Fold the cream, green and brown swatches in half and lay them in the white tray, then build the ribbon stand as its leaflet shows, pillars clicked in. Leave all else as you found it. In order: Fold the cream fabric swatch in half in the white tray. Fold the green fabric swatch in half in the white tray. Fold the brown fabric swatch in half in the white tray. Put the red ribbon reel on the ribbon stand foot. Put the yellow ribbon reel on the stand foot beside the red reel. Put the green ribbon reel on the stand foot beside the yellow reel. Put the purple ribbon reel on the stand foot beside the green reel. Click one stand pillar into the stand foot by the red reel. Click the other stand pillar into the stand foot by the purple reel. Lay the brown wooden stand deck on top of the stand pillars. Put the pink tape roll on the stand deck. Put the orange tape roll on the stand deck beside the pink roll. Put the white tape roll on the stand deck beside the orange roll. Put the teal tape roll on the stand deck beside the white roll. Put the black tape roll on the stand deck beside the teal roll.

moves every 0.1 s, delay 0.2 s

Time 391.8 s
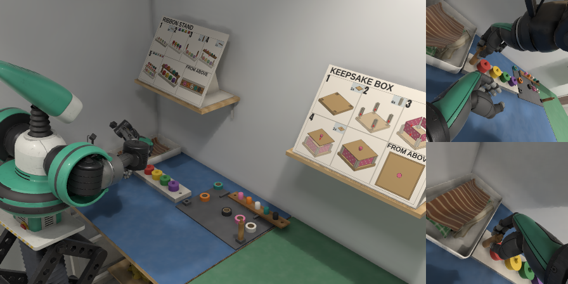C527 R423762720502600504569496573013t515532624i524560625m506559625r490543556l478542551e432703619 L409762684571524434439474425022t515472624i521434626m504434625r487434622l473432609e307756633

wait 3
R500512500
R500509500
R500506500
R500504500
R500502500
R500499500
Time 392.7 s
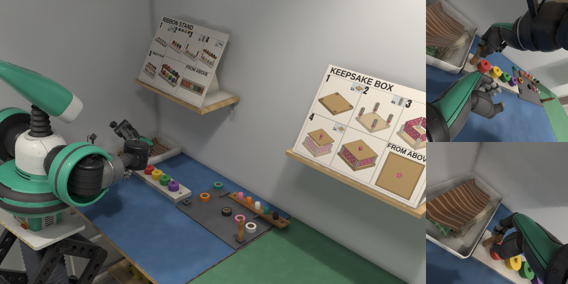C527 R423762720502600503569497573013t515532624i524560625m506559625r490543556l478542551e433703619 L409762684571524433439473425022t515472624i521434626m504434625r487434622l473432609e307756633

R500497500
R500495500
R500495500
R500495500
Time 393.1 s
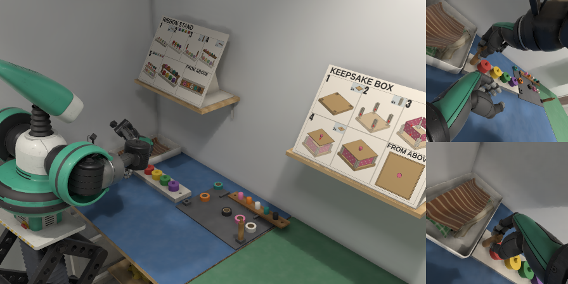C527 R423761720502600502569497573013t515532624i524560625m506560625r490543556l478542551e433703619 L409762685571524433439473425022t515472624i521434626m504434625r487434622l473432609e307756633

hold
hold
hold
hold
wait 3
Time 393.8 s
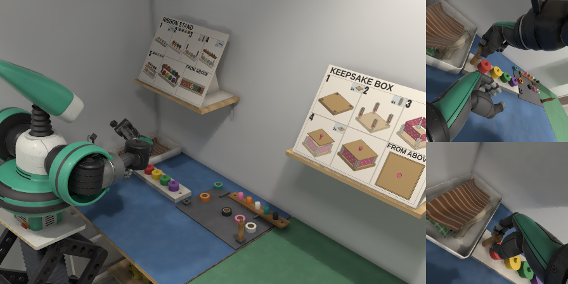C527 R423761720502600502569497573013t515532624i524560625m506560625r490543556l478542551e433702619 L409762685571524433439473425022t515472624i521434626m504434625r487434622l473432609e307756633

hold
R499498500
R499499500
R499500499
R499500499
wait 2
Rt502524491i498487495m500487494
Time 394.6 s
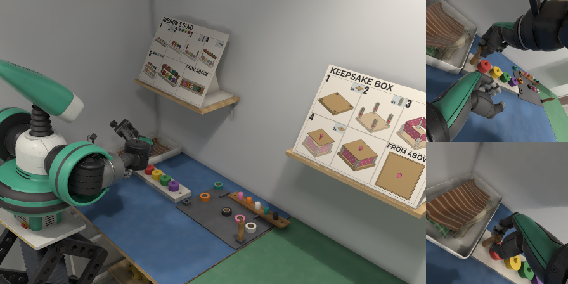C527 R423761720502600503569497572013t515532624i524560625m506560625r490543556l478542551e433703619 L409762685571524433439473425022t515472624i521434626m504434625r487434622l473432609e307756633

Rt501509498i499496499m500496499
Rt500499500i500501500m500501500
Rt500499500
Rt500498500i500502500m500502500
Rt500498500i499502500m500502500
Rt500495500i499505500m500506500r500499501l500499501
Rt500490500i499511499m500512499r500500503l500498504
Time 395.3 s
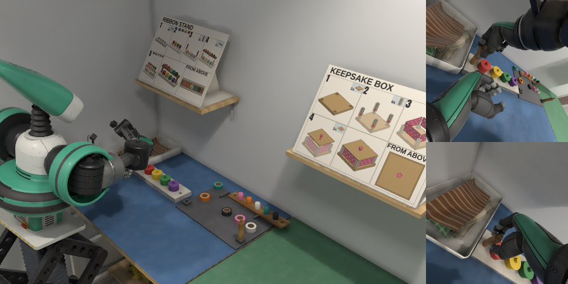C527 R423761720502600502569497573018t515530624i524563626m506562626r490543556l478542551e433703619 L409762685571524433439473425022t515472624i521434626m504434625r487434622l473432609e307756633

Rt500490500i500511500m500514499r500499504l500499504
Rm500508500r500499503l500499502
Rr500497504l501498503
Rr500498504l501499503
